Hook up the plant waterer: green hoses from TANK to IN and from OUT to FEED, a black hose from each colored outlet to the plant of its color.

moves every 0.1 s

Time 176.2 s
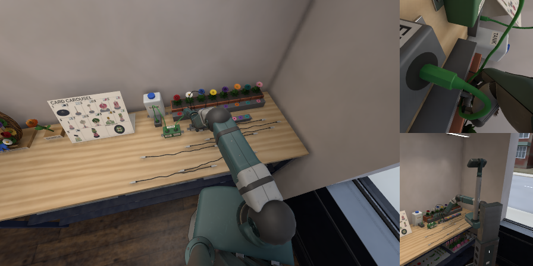C557 R485706435528549583407492536000t514536604i519557608m507545563e517608335 E510557

R502509499
R502505499t506518491i504481488
R501502500t505512494i502487492m500500503
R501500500t504502500i500499497m500499506
R501500500t503494502i499507500m499501508
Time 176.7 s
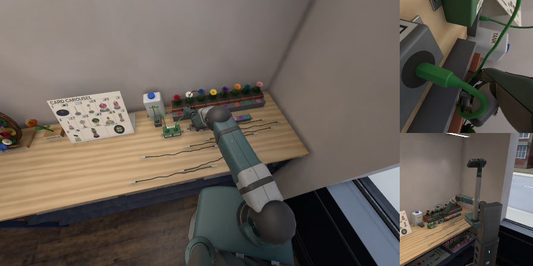C557 R485705434528550582407493536001t516535605i520559608m507544567e517606334 E510557

Rt502493502i498508500m500499508
R501500500t502493502i498507500m500500505
R501499499t501495501i498503500m500499505
R500497498i499500500
R498494495i500499500m500500503
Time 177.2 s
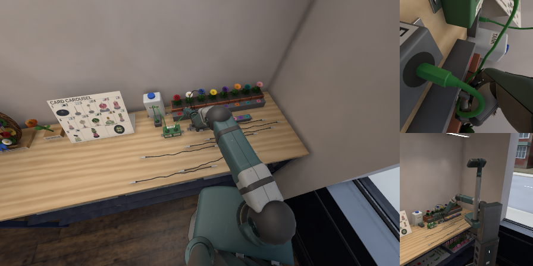C557 R485704433528549582407494535012t518527607i517566608m506543575e517605333 E510557

R496489489500499500500
R495484484500498500500t501499500m500501500
R495476476499498501500m500500499
R495467469497499502500t500501499
R496461464495499504500
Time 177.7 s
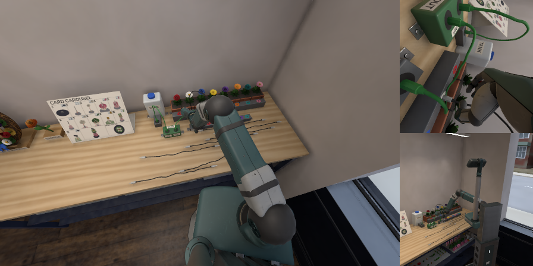C557 R482691420524552582406492533012t518527607i517565608m506543574e515590329 E510557

R498459461493500505500t499502500
R506461460490503507500
R516466460488506509500
R527478465486510511500
R535492471483514512500
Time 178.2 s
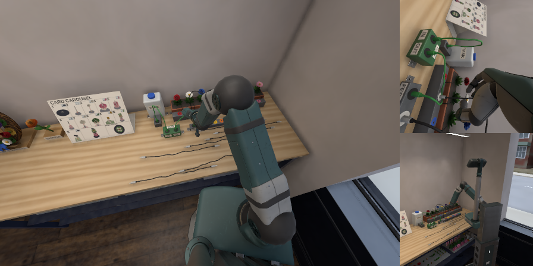C557 R490675399523572566412485546011t517529607i517565608m506543574e520563317 E510557

R539506475483516512500
R540515477484517512500
R540522477485518512500
R539527477485519511500
R538532478486519511500
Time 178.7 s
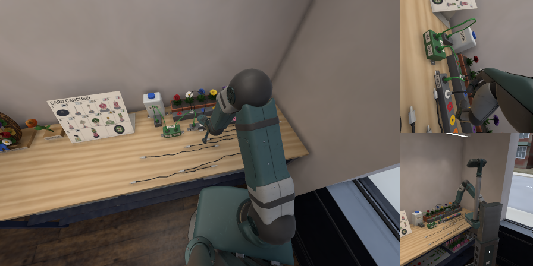C557 R510687384521592534437486576011t517529607i517565608m506543574e528558316 E510557

R537534478487520511500
R537536479488520510500
R536537479489520510500
R534537480490519509500
R530534482491518508500
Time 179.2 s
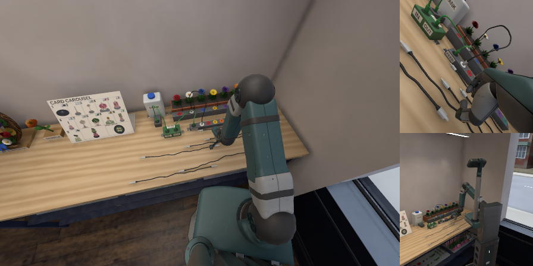C557 R528707371510599508471495596011t517529607i517565608m506543574e536568325 E510557

R523527486493514506500
R516519491495509504500
R509509496498505502500
hold
hold
R501500500
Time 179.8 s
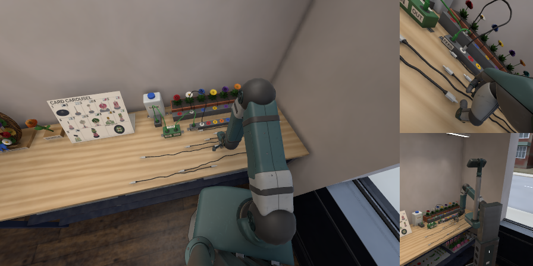C557 R534714368505600501484500599011t517529607i517565608m506543574e540574329 E510557

hold
hold
R492507498500498500500
R484515496499497501500
R484519496
R488518497500499501500t500504500i500495500
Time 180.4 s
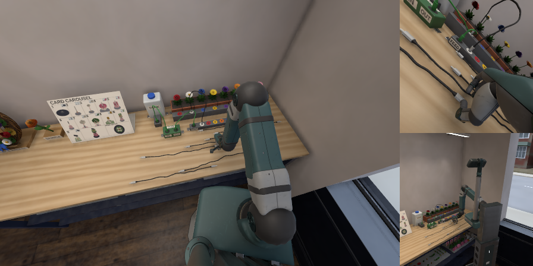C557 R529720366504600500481501598011t517529607i517565608m506543574e537579331 E510557

R493514498
R497510499500499500500i500495500
R499506500t500502500i501495500
Rt500502500i501495500
Rt500497500i501495500
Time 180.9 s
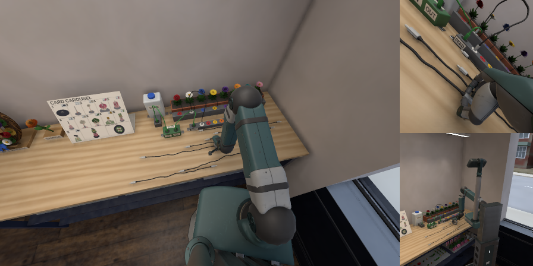C557 R527724367503600501480500598003t517533607i518560609m506543574e535583333 E510557

Rt500500499i500497499m500500499
R500503498t500502498i500497498m500500497
hold
Rm500500497
R500503498500499499500m500500497
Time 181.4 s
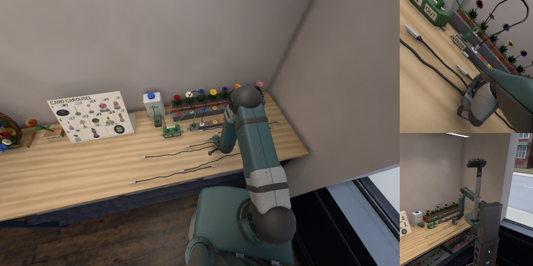C557 R527724367503600501480499598002t517533606i518559608m507543571e535583333 E510557

R500503498503492495500
R500502498507485490500
R500502498509482487500
R499502499510482486500
R499502499510482486500
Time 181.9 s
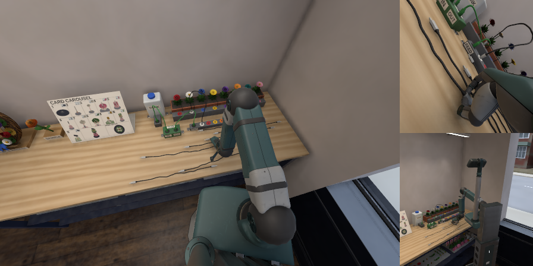C557 R527724367518597518456492589002t518534605i518559608m507543569e534586334 E510557

R499502499510482485500
R500502499510483485500
R500503499511484485500
R500503499511484484500
R500503499511484484500
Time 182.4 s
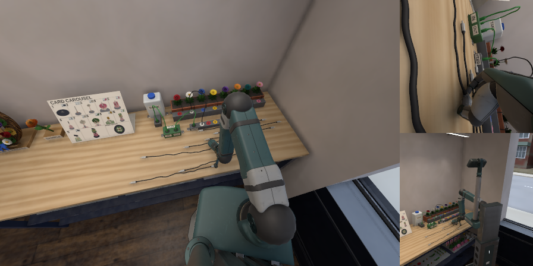C557 R528723368533585542431492571002t518534605i518559608m507543569e531592335 E510557

R500503499511485484500
R500503499511487484500
R500503499507492490500
R501503500502497496500
hold
